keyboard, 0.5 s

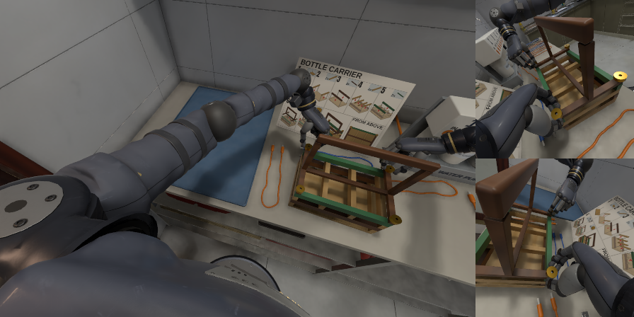R 503 510 319, -18 96 -21, -75 0 66, 20, tips 15 28 124, 24 64 125, 6 63 125, -10 40 66, -22 39 59. L 253 508 410, -11 96 -25, -90 1 44, 19, tips 15 -30 124, 23 -64 125, 6 -64 125, -10 -43 56, -22 -42 51. Base. Head 25 55. Camera 643, 0 82 57, 100 0 0

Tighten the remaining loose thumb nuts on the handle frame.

R> s1 e29 x17 thumb 0 3 0 index -1 -2 0 middle 0 -1 0 ring 0 0 -4 little 1 0 -3 L> x15 thumb 0 -2 -1 middle 0 2 -1
